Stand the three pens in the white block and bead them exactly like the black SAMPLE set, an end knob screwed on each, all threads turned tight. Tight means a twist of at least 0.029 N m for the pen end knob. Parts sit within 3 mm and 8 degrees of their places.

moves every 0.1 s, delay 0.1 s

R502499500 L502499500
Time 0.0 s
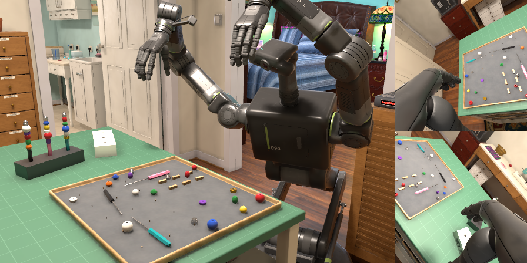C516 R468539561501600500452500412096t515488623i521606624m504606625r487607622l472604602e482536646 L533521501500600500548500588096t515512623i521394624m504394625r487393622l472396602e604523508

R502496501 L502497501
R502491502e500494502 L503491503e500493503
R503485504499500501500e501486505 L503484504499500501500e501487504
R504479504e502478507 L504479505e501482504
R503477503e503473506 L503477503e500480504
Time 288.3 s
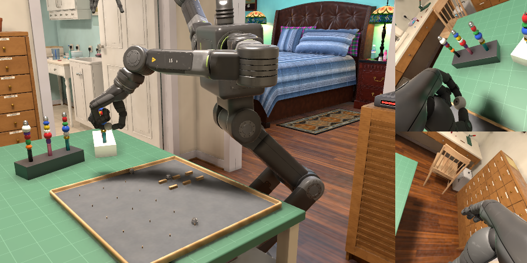C516 R404484668500600499404500473096t515488623i521606624m504606625r487607622l472604602e486467718 L438568505500600499600500494008t518469606i518437608m507455563r490458556l478458551e533522470

L485486550501503500500e459499507
L485487550500503500500
L485487550500503500500
L485487550500503500500
L485489549500502500500
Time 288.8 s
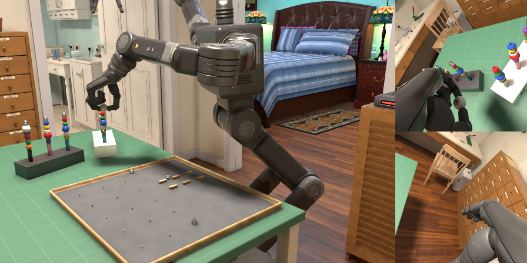C516 R404484668500600499404500473096t515488623i521606624m504606625r487607622l472604602e486467718 L429562531500600500599499489008t518469606i518437608m507455563r490458556l478458551e510522474

L484491551500502501500e454494522
L485493551500502501500e455493526
L485495551500503500500e457495528
L485498550e458497533
L485502551500502500500
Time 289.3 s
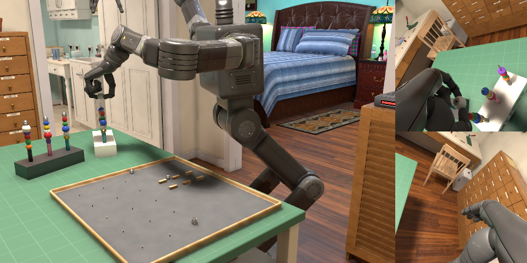C516 R404484669500600499404500473096t515488623i521606624m504606625r487607622l472604602e486467718 L419559558500600499599499485008t518469606i518437608m507455563r490458556l478458551e486519488

L486505548500502501500
L489509540
L492509530501501500500
L495506518
L498502508
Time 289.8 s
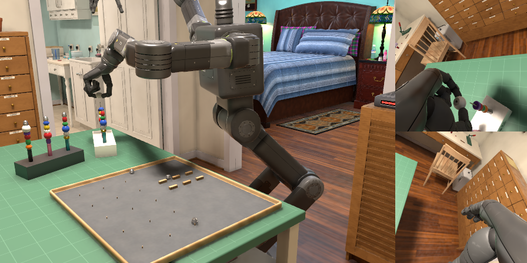C516 R404484669500600499404500473096t515488623i521606624m504606625r487607622l472604602e486467718 L413563577501600499599499483008t518469606i518437608m507455563r490458556l478458551e472521502

L500500503
L501500500500500501500
hold
L501499499
hold
hold
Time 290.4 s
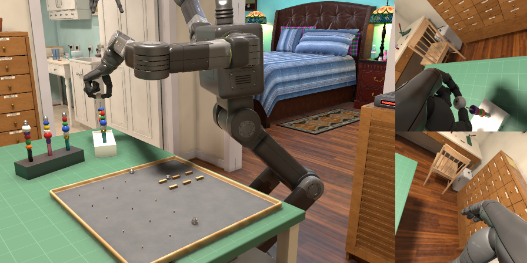C516 R404484669500600499404500473096t515488623i521606624m504606625r487607622l472604602e486467718 L413563578500600499599500483008t518469606i518437608m507455563r490458556l478458551e472522503

L502498498
hold
hold
L501499499
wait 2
L501500499
L502502498
L503504498
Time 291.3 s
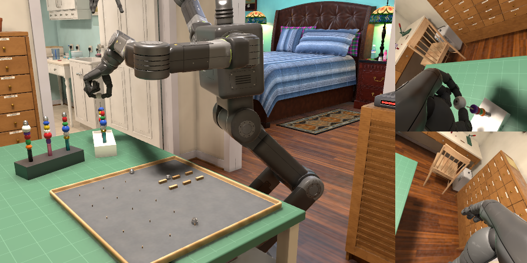C516 R404484669500600499404500473096t515488623i521606624m504606625r487607622l472604602e486467718 L413563578500600499599500483008t518469606i518437608m507455563r490458556l478458551e472522502

L502505499
L501505499
L501504499e500499500
L501504499
L501503500
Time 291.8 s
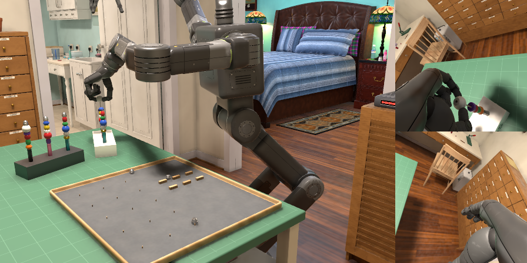C516 R404484669500600499404500473096t515488623i521606624m504606625r487607622l472604602e486467718 L413566578500600500599500483008t518469606i518437608m507455563r490458556l478458551e472523502

L501503500t501497499i500506497r500499500
L501502499
hold
hold
hold
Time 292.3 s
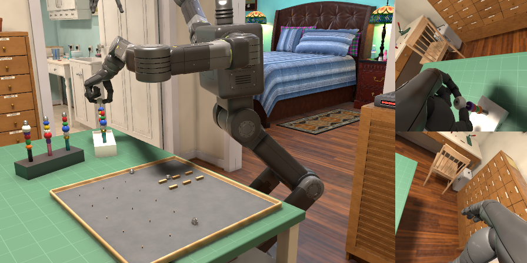C516 R404484669500600499404500473096t515488623i521606624m504606625r487607622l472604602e486467718 L413568578500600499599500483008t519470607i518438607m507455563r490457556l478458551e473523502

L501505500
L501511501
L502511501
L502507500
hold
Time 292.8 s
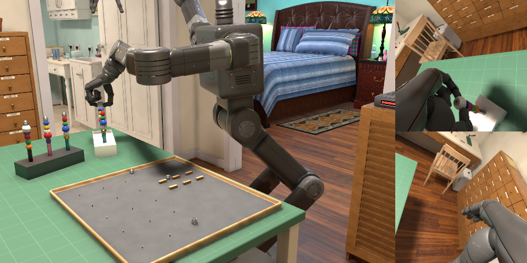C516 R404484669500600499404500473096t515488623i521606624m504606625r487607622l472604602e486467718 L413572578500600500599500483008t519470607i518438607m507455563r490457556l478458551e472526502

L501500499
hold
hold
Lt500498499i501503499
Lt501500500i500501500
Lt500501500i500499500
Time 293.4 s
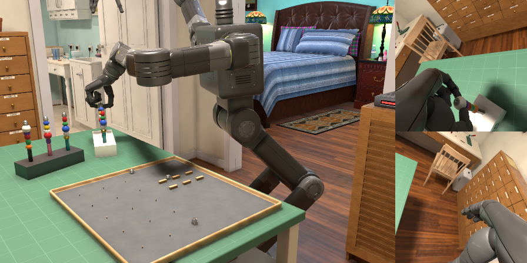C516 R404484669500600499404500473096t515488623i521606624m504606625r487607622l472604602e486467718 L413572578500600499599500483008t519470607i518437608m507455563r490457556l478458551e473526502

Lt500502500i500498500
Lt499503500i500498499
Lt499503500i499497499
Lt498504500i499496500m500501504r500501504l500501503
Lm500501506
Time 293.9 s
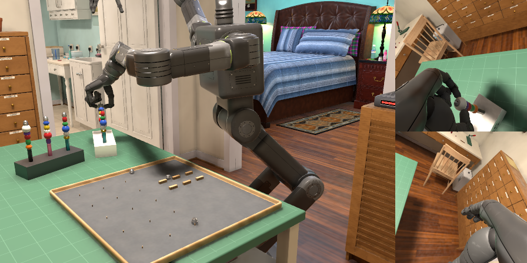C516 R404484669500600499404500473096t515488623i521606624m504606625r487607622l472604602e486467718 L413572578500600499599500483015t518474607i517433607m507455564r490457557l478458551e473526502

Lt499501500m500500506r500502507l501502506
Li500499500m500500506r500500504l501501503
Lm500501505r500499503
Lm500501504r500500502l500500502
L501495500
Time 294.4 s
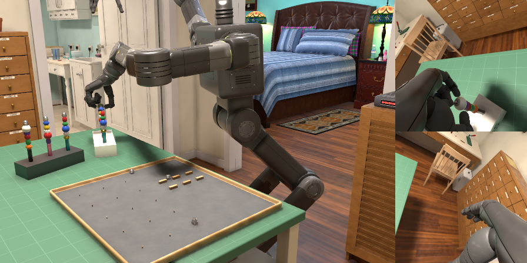C516 R404484669500600499404500473096t515488623i521606624m504606625r487607622l472604602e486467718 L413572578500600499599500483016t518475607i517431608m507457573r490458563l478460556e473526502

L501488500
L502478497500499500500r500501501l500500502
L505470491500498500500r500501501
L510467481500495500500r500501501e509480488
L516469469500492500500r500500501l501501501e517481479
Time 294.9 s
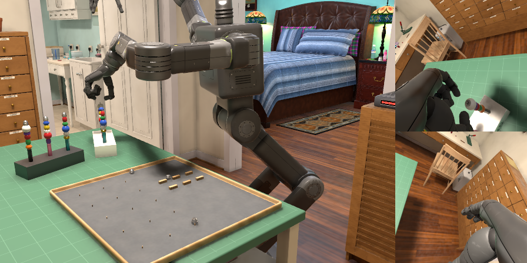C516 R404484669500600499404500473096t515488623i521606624m504606625r487607622l472604602e486467718 L415561575500600499599500486016t518475607i517431608m507457574r490460565l478460559e474520500

L520478459500489500500e523487474
L523492454500487500500e529497469
L523504453500487499500e531503471
L522513454500486499500e532507473
L522520455500485499500e533509475
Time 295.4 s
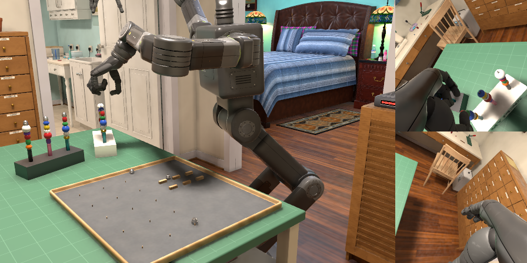C516 R404484668500600499404500473096t515488623i521606624m504606625r487607622l472604602e486467718 L427558552500600500600500509016t518475607i517431608m507457574r490460566l479461560e490518485

L522524457500484500500e533511478
L521526459500484500500e532512482
L520529460500484500500e533513483
L519531460500484500500e533512485
L519531461499485499500
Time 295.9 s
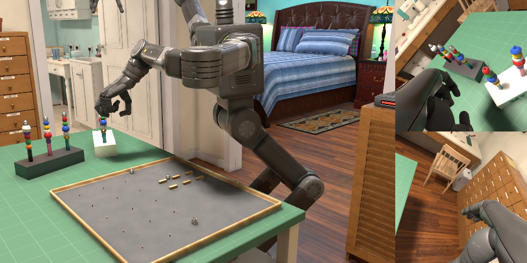C516 R404484668500600499404499473096t515488623i521606624m504606625r487607622l472604602e486467718 L438573531500600500593500538016t518475607i517431608m507457574r490460566l479461560e508525475

L519532462499486499500
L519532462500486500500
L519532462500486500500
L518531462500487500500
L517528465499490500500
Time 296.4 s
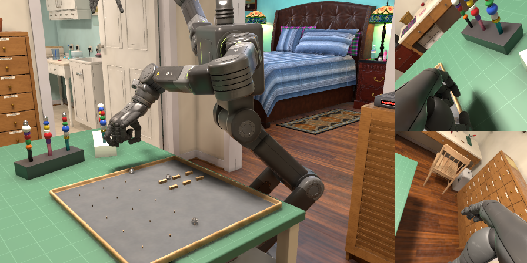C516 R404484668500600499404499473096t515488623i521606624m504606625r487607622l472604602e486467718 L449590511500600500580500560016t518475607i517431608m507457574r490460566l479461560e526530471

L514521471499493500500
L510514479500495500500
L506508488500497500500
L503503495
hold
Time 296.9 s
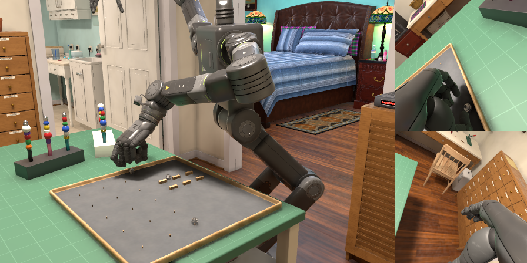C516 R405484668500600499404499473096t515488623i521606624m504606625r487607622l472604602e486467718 L454597501500600500575500566016t518475607i517431608m507457574r490460566l479461560e534530470

hold
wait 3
L499500500
L498500501
hold
hold
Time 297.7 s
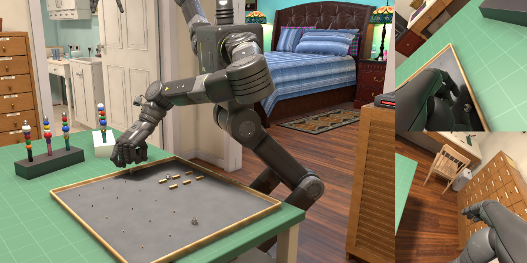C516 R404484668500600499404499473096t515488623i521606624m504606625r487607622l472604602e486467718 L453597502500600500575500566016t518475607i517431608m507457574r490460566l479461560e533530470

hold
L501505499t500498500
L502511499t500497499i501503499m500500499r500500499l500500499
L501513499t500498500i500502500m500500501r499500500
L501512500t500499499i500501500r499500500e498501500
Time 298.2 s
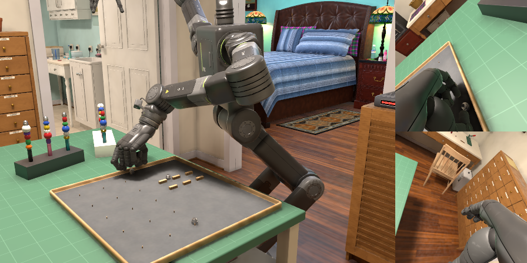C516 R405484668500600499404499473096t515488623i521606624m504606625r487607622l472604602e486467718 L454601501501600500575500566013t518473606i518433607m507457573r490460566l479461559e533531470

L500508500t500497499i500502499m500500499r500500499l500499499e497499500
L499504500t500501500i500500501m499500500r501500500l500500501
L500502500t500499500i500502500m500500499l501500500
L500501500t500500501i500501501m500500501r500500501l500500501
Lt500499500i500502500l500500499
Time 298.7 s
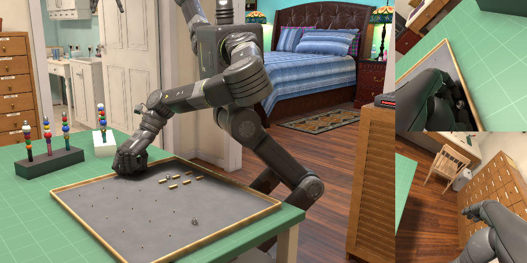C516 R405484668500600499404499473096t515488623i521606624m504606625r487607622l472604602e486467718 L454604501500600500575500566010t517471606i518435607m506457574r490460566l479461560e532531470

Lt500496499i500504499m500500498r500500498l500500498
Lt500499500i500500501m500499500r499500500l501500500
Lt500501501i500499501m500500501r500500501l500500501
Lt500500501i500501501
Lt500496500i500504501
hold
Lt500496500i501505500
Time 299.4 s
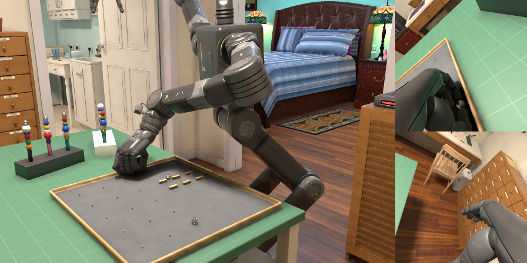C516 R405484668500600499404499473096t515488623i521606624m504606625r487607622l472604602e486467718 L454604501500600500575500566005t518468606i518438608m506457574r490460566l478461560e532531471

Lt500497500i501505500
Lt500501500i500502500
Lt500501499i500501499m500500499r500500499
Lt500498498i500503498m500500497r500500497l501500498
Lt501495497i501505498
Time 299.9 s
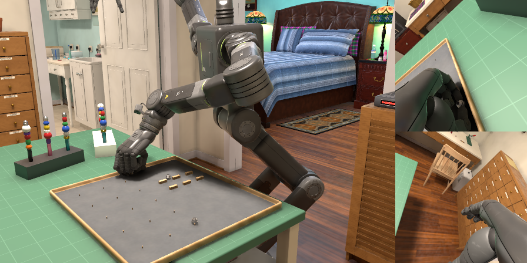C516 R405484668500600499404499473096t515488623i521606624m504606625r487607622l472604602e486467718 L454603501500600500575500566003t517467607i518441608m506457574r490460566l478461560e532531471

Li501504498m500500497r500500497l501499497
Lt501495498i501506498m500500497r500500497
Lm500500497r500500497l501500497
Lm500500497r500500497l500500498
L500499500t500495498m500500497r500500497l500500498
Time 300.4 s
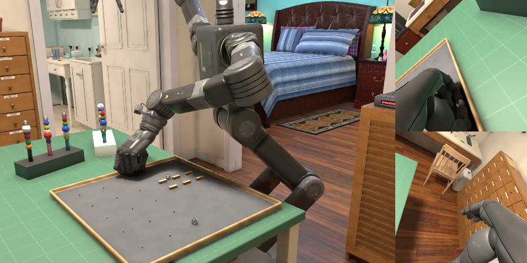C516 R405484668500600499404499473096t515488623i521606624m504606625r487607622l472604602e486467718 L454604501500600500575500566001t518466605i518442607m507457569r490460561l479460555e532531471

L500496500m500500497l500500498
L500491500m500500497r500499497l500499498
L498484503
L495478508m500499498l500499498
L487475521500503500500r499499499
